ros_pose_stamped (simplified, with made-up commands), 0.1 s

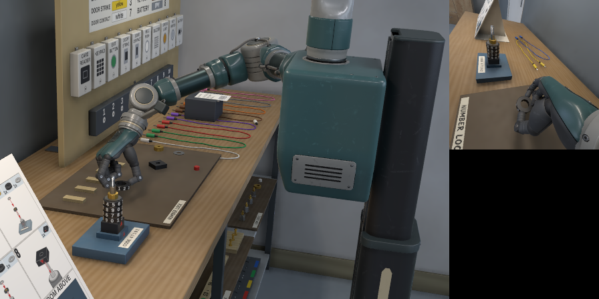R 483 -166 44, -27 24 -93, 61 79 3, 20, tips 17 22 107, 17 70 108, 7 44 67, -10 40 59, -21 40 54. Base. Camera 16 1088 605, 17 -93 -32, -98 -20 6
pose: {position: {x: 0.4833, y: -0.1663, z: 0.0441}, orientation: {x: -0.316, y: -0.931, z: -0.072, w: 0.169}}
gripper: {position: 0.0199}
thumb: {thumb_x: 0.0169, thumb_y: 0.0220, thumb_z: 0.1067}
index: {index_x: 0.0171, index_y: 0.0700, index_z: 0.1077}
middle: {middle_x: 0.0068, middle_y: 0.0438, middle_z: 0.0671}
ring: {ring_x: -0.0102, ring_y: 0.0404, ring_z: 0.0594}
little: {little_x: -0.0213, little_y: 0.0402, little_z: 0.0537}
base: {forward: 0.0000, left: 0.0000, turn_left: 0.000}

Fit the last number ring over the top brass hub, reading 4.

pose: {position: {x: 0.4755, y: -0.1369, z: 0.0876}, orientation: {x: -0.338, y: -0.923, z: -0.077, w: 0.169}}
gripper: {position: 0.0054}
thumb: {thumb_x: 0.0170, thumb_y: 0.0271, thumb_z: 0.1050}
index: {index_x: 0.0181, index_y: 0.0637, index_z: 0.1059}
middle: {middle_x: 0.0066, middle_y: 0.0438, middle_z: 0.0646}
ring: {ring_x: -0.0103, ring_y: 0.0410, ring_z: 0.0577}
little: {little_x: -0.0210, little_y: 0.0407, little_z: 0.0527}
base: {forward: -0.0001, left: -0.0001, turn_left: 0.000}
